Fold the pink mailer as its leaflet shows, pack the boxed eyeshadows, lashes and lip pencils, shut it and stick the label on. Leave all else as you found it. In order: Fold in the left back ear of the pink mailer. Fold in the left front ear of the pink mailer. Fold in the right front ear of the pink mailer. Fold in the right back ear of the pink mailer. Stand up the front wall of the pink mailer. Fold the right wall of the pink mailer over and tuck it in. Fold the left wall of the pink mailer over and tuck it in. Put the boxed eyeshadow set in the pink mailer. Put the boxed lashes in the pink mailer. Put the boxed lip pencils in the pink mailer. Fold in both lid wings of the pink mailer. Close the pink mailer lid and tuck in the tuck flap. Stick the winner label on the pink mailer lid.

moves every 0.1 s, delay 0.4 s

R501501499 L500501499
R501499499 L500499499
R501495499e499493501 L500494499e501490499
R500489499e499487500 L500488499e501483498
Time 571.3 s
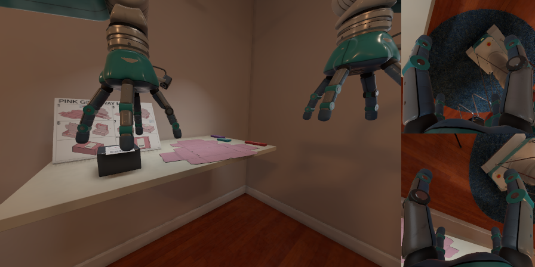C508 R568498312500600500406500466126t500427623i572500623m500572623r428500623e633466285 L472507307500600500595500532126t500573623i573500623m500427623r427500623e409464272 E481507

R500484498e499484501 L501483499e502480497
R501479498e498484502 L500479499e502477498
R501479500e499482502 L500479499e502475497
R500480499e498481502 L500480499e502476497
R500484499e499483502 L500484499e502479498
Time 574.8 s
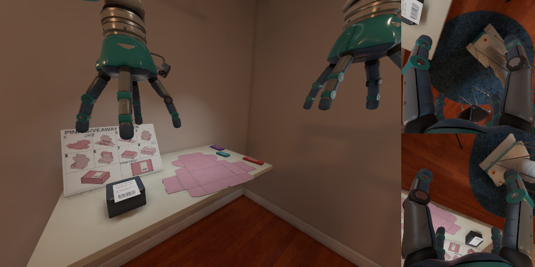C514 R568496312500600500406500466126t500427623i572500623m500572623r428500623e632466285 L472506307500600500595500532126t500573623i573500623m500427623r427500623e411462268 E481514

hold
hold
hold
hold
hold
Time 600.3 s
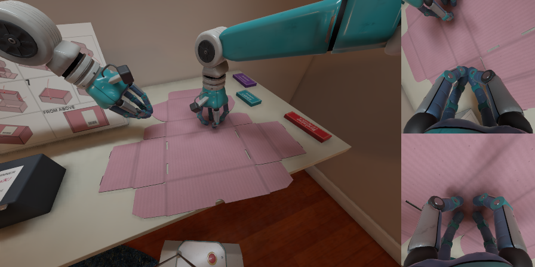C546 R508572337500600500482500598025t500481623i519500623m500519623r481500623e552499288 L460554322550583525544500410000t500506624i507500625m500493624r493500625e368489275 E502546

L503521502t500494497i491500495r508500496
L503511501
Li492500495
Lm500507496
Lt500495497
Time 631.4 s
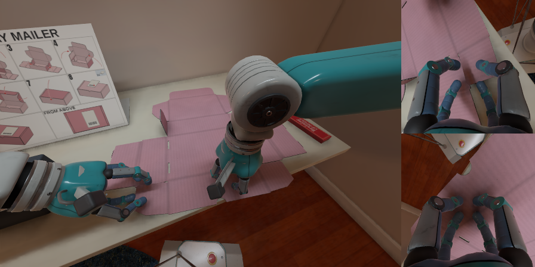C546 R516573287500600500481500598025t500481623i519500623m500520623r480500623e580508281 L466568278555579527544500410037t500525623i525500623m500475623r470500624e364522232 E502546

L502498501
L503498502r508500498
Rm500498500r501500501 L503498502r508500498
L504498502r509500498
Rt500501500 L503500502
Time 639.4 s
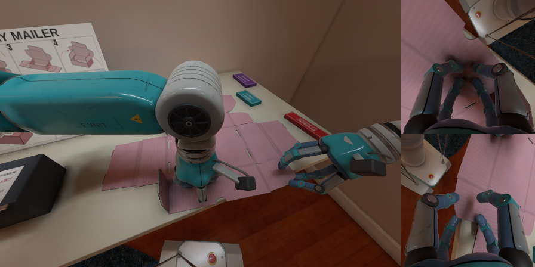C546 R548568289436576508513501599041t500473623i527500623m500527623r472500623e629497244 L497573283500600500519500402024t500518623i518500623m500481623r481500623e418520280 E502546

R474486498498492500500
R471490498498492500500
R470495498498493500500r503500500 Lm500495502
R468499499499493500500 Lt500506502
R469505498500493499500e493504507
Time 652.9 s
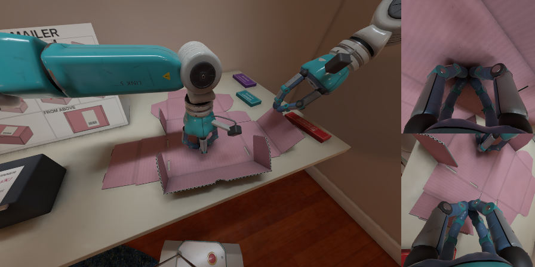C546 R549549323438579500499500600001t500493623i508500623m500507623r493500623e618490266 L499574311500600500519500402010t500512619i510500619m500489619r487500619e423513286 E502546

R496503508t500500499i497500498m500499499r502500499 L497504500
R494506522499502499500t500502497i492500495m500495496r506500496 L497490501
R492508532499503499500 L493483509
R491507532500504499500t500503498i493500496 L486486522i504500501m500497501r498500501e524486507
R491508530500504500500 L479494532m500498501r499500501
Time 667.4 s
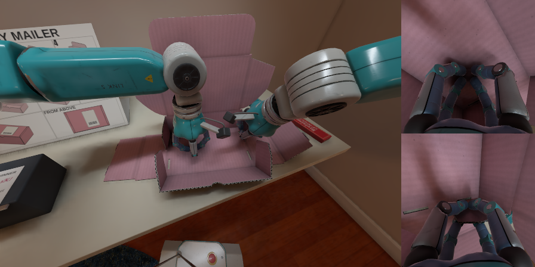C546 R530568321482586549562471573004t500491623i509500623m500508623r492500623e599496280 L493574309500600499519499402016t500515620i513500620m500486620r486500620e417515285 E502546

L498483501500500500500t500519504i520500504m500480504r480500504
L496470499501498496500t500529503i532500503m500468503r468500503
L493469497502493490500t500529500i532500500m500469500r469500500e504494504
L489474496503490487500t500520499m500478499r478500499e498501499
L489476495503490486500
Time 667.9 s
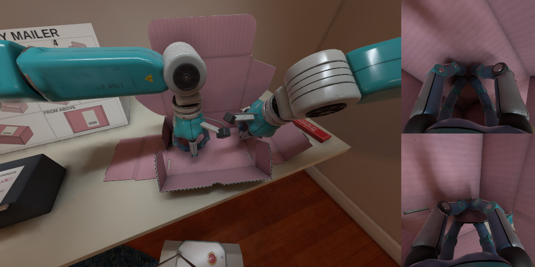C546 R530568321482586549562471573004t500491623i509500623m500508623r493500623e599496280 L493574309500600500519499402016t500515620i513500621m500486621r486500621e416514285 E502546

L489478495503490485500
L489478495502489485500
L490484497500489486500
L492491500496490486500
L493496501493491486500
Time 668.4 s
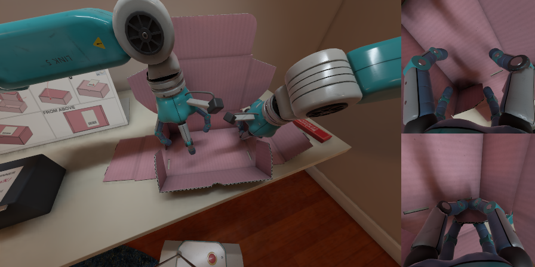C546 R530568321482586548562472573004t500491623i509500623m500508623r493500623e599496279 L490558307517599505531499405086t500550623i550500623m500451623r451500624e404513283 E502546

L493498501492491486500
L493498501492490486500
Rt500505498i492499496 L493498501493490486500e514512496
L493498501493490486500e515512496
L493498501492490486500e515512497
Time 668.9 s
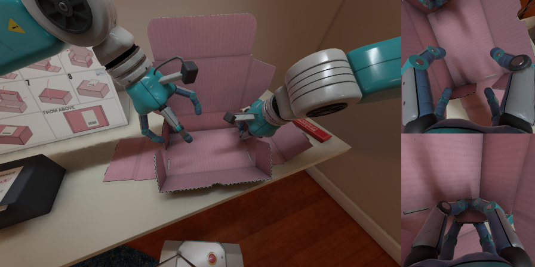C546 R530568321482586548562472573004t500491623i509500623m500508623r493500623e599496279 L486549306540591507547486413089t500551623i551500623m500449623r449500623e391517274 E502546

L493498501492491486500
L493498501493490486500
L493498501493490486500
L493498500493491486500
L493498501493491486500
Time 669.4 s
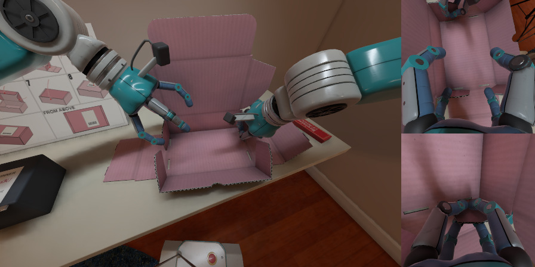C546 R530568321482586548562472573004t500491624i509500623m500508623r493500623e599496279 L484547306561579504555461426089t500551623i552500623m500449623r449500623e385523263 E502546

L493498501492490486500
L494499500494493490500
L496501500497497495500
hold
hold
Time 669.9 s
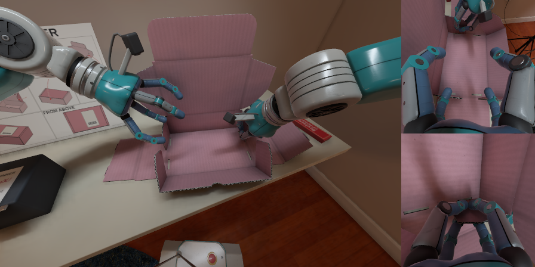C546 R530568321482586548562472573004t500491624i509500623m500508623r492500623e599496279 L482544306577564507554441441089t500551623i552500623m500449623r449500623e381528252 E502546

hold
hold
Ri491499495m500495498r508499496
L498502499
hold
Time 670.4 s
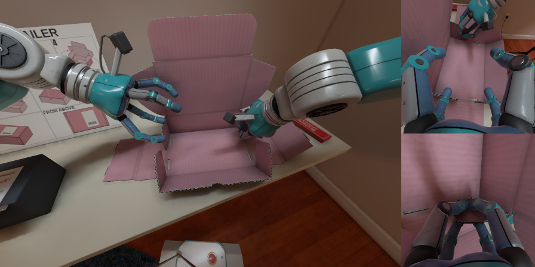C546 R530568321482586548562472573004t500491624i509500623m500508623r492500623e599496279 L481543307583555509551430450089t500551623i552500623m500449623r449500623e381530248 E502546

hold
L497504502500500499500
L498508508498498493500
L499513514495496487500
L499515511496497490500
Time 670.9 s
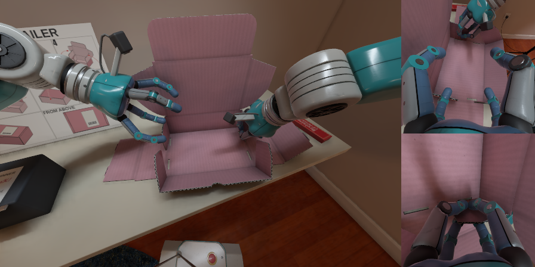C546 R530568321482586548562472573004t500491624i509500623m500508623r492500623e599496279 L481543306583555509551430449089t500551623i552500623m500449623r449500623e381530248 E502546

L499514505
L498513502
L497513501
L497511500m500497500
Lm500493500
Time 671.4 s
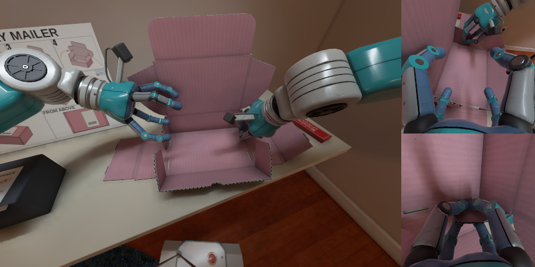C546 R530568321482586548562472573004t500491624i509500623m500508623r492500623e599496279 L482546310589545510544423454089t500551623i552500623m500449623r449500623e384533246 E502546

Lm500490500
L499508499498501499500m500488499
Li500500501m500487499
Lm500485499
Rt500504498i494499497m500496498r506499497 Lm500484499
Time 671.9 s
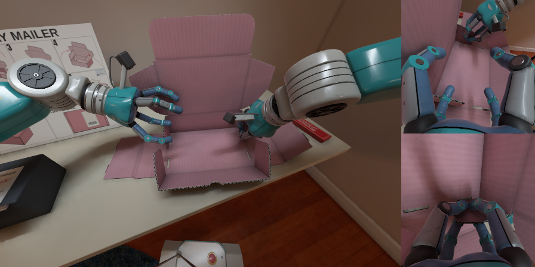C546 R530568321482586549562471573004t500491624i509500623m500508623r492500623e599496279 L481549312589544511544423453081t500551623i551500623m500456623r449500623e385534245 E502546

Rt500501499i498500499m500499499r502500499 Lm500483498
Rt500499500i501500500m500501500r499500500 L498509499m500482498
Rt500498500i502500500m500502500r498500500 Li500500499m500482497
R498504500t500497500i503500500m500503500r496500500 Lm500481497
Rt500496500i504500500m500504500r495500500 Lm500480497
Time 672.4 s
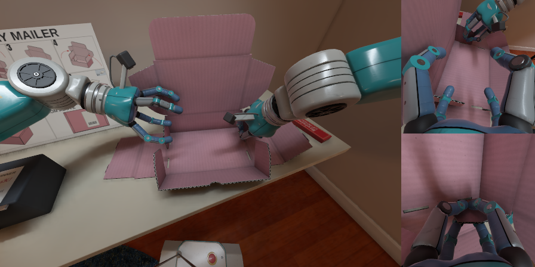C546 R530568321482586549562471573004t500491624i509500623m500508623r492500623e599496279 L482549312589544511544423453083t500551623i551500624m500455624r449500623e385534246 E502546

R498502501t500488499i513500499m500513500r486500499 Lm500479497
R498501501500500500500t500481500i519500500m500520501r479500500 Li501500500
Rm500518500 Lm500478496
Rt500490500m500512500
Rr495500500 Lm500478495
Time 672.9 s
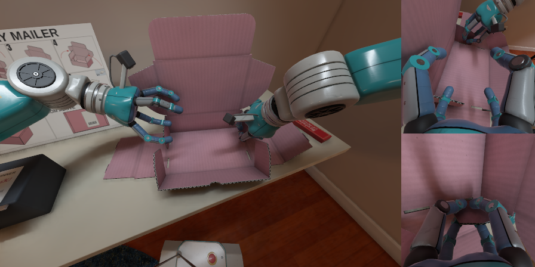C546 R530569321483586548562472573010t500487624i512500623m500511623r489500623e598496279 L482548311589544511544423453084t500551623i550500623m500454624r449500623e384534246 E502546

Lm500477495
R498501500 Lm500477495
Lm500476495
hold
Lm500476495
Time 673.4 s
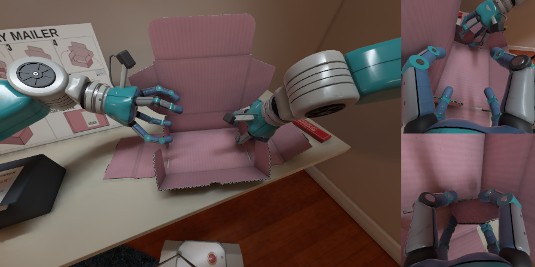C546 R530568321482586548562472573047t500469623i530500623m500530623r470500623e598496279 L482548311589544511544423453086t500551623i551500623m500452624r449500623e384534246 E502546

R497501501
Lm500475494
hold
Lm500475494
R498499500
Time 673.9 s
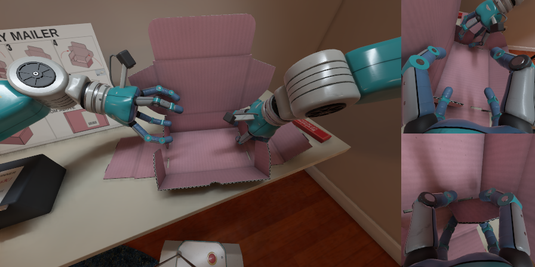C546 R530568321482586548562472573049t500468623i531500623m500531623r469500623e598496279 L482548311589544511544423453087t500551623i551500623m500451624r449500623e384534246 E502546

R500489497
R502479493e528480490 Lm500475494
R502474491e529476490
R501475490500499500500e530476488
R499478490499496501500
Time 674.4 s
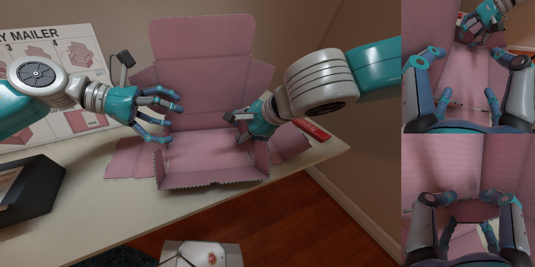C546 R530568321482586548562472573049t500468623i531500623m500531623r469500623e598496280 L482548311589544511544423453088t500551623i551500623m500450624r449500623e384534246 E502546

R498483489497494502500
R497491493497496501500
R497498497
hold
hold
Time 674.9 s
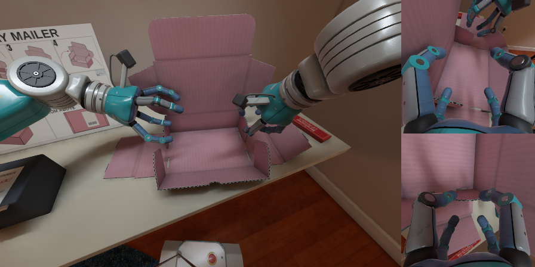C546 R532556317481586548561472574049t500468623i531500623m500531623r469500623e603487280 L482548311589544511544423453089t500551623i551500623m500449624r449500623e385534246 E502546

R496498494496493502500
R494494487493486504500
R493492484492484505500
R492493482492484506500 Lm500477494
R492493482491484506500
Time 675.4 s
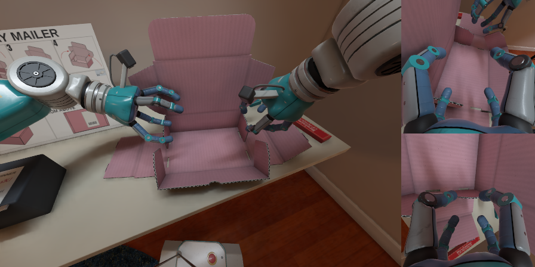C546 R532551314478587545558475577049t500468623i531500623m500531623r469500623e605484280 L482548311589544511544424453089t500551623i551500623m500449624r449500623e384534246 E502546

R492493481491484505500
R488496479493485504500e519480486
R484501474495485504500e515487488
R477508467498487503500
R472515461501489502500 Lm500478494
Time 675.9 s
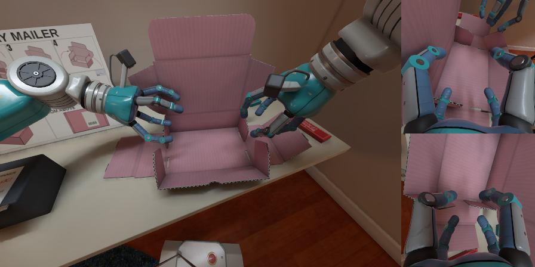C546 R530547306461588527538489592049t500468623i531500623m500531623r469500623e610476277 L482548311589544511544424453089t500551623i551500623m500449624r449500623e385534246 E502546

R470518458503489502500
R470518458503489502500
R470518458503490502500
R471518460503490502500
R474520466503491502500e507520487
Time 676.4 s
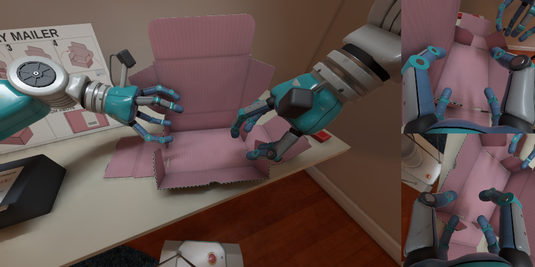C546 R522546292450586509515498599049t500468623i531500623m500531623r469500623e608477279 L482548311589544511544424452090t500551623i551500623m500448624r449500623e384534246 E502546

R478524473502492501500
R486529488
R494531501 Lm500478495
R498519510500500500500
R497504513 Lm500479495
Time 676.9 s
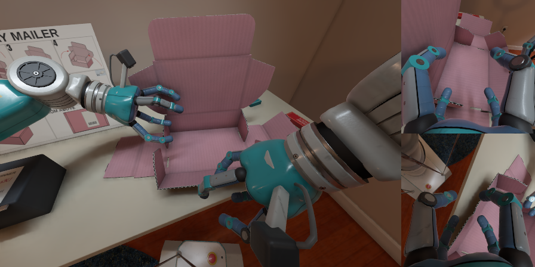C546 R506556269444583505494491599049t500468623i531500623m500531623r469500623e598498279 L482548311589544511544424452089t500551623i551500623m500449623r449500623e384534246 E502546

R496493516
R496489518
R496490520m500504501e521466505
R496493521e520467504
R496496521m500508502e521471501
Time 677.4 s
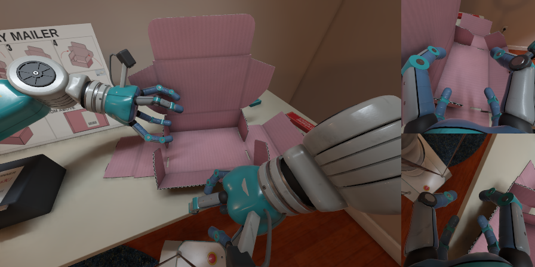C546 R503566269444582503491490599048t500468623i531500623m500530623r469500623e594504278 L482548312589544511544424452090t500551623i551500623m500448623r449500623e384533246 E502546

R497499520m500510503e521476498 Lm500480495
R497503513m500513504
R498505506m500514504
Rm500516504
Rm500517504 Lm500481495
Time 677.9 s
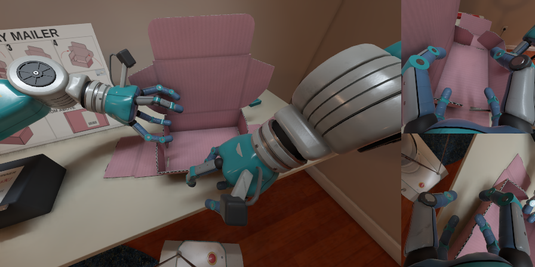C546 R502560279443582504491489599042t500468623i531500623m500524621r469500623e593494283 L482548312589544511544424452090t500551623i551500623m500448623r449500623e384533246 E502546

Rm500517504
hold
Rm500512502
Lm500480496
Rm500505500
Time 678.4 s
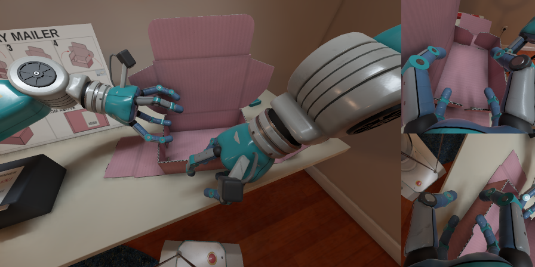C546 R502559282443582504491488599045t500468623i531500623m500527622r469500623e593492284 L482548312589544511544424452090t500551623i551500623m500448623r449500623e385534246 E502546

Rm500504500 L496511498499501499500
Rm500502500 L496512497505505500500
Rm500501500 L495513495510508501500m500481496
Rm500500499 L495514495513508501500
R498504500499499499500m500499499 L495514496511507500500
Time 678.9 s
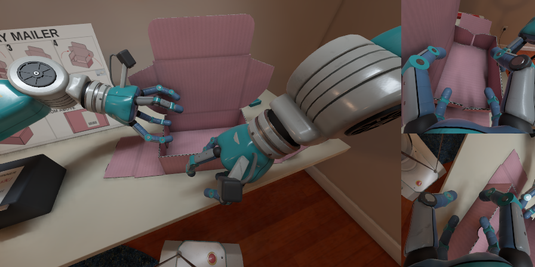C546 R502559282443582504491489599056t500468623i531500623m500538625r469500623e593492284 L482548312589544511544424452089t500551623i551500623m500449623r449500623e385534246 E502546

Rm500499500 L495512498506504499500m500482496
Rm500499500 L495511500m500484496
Lr496500500
R498503499m500498500 Lm500485497
Rm500497500 Lm500486497r495500500
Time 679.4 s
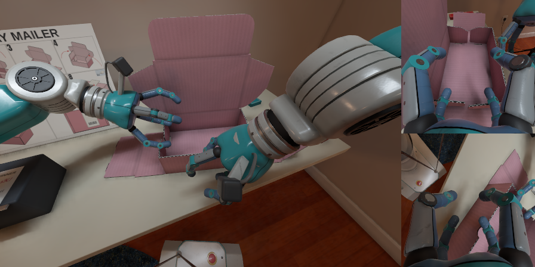C546 R502559282443582504491489599053t500468623i531500623m500535624r469500623e593492284 L482550309589544509539436433091t500551623i551500623m500447623r450500623e383533245 E502546

Lr494500499
R499503498 Lm500487497
Lr493500499
R498502498 Lm500488498
Lr492500499
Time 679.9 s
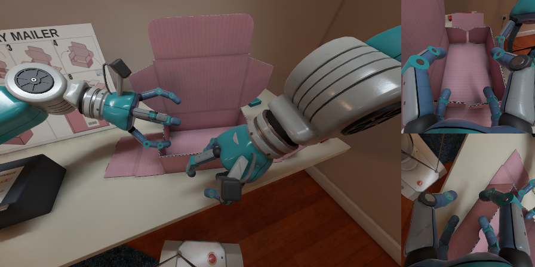C546 R502560282443582504491489599052t500468623i531500623m500534624r469500623e592492284 L481550309589544509538438432092t500551623i551500623m500446623r452500624e383533244 E502546

Lm500488498r492500499
Lm500489498r491500499
Rt500502500i498500500m500497500r502500500 Lt500498500i498500500m500492499r497500500
Rt500511500i490500500m500489500r510500500 Lt500495500i495500500m500502500r501500500
Rt500512500i488500500m500487500r512500500 L496512500m500504500r502500500
